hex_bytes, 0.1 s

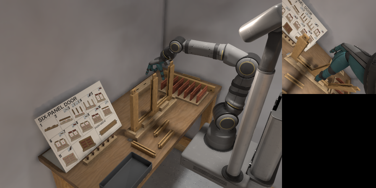R 68 624 1084, -1 100 -2, -83 0 56, 60, tips 13 -11 103, 13 88 104, 5 36 63. Base. Camera 979, 0 56 83, 100 0 0

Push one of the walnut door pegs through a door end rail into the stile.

8068008008008008003F88008008008008008008008008007A3974803
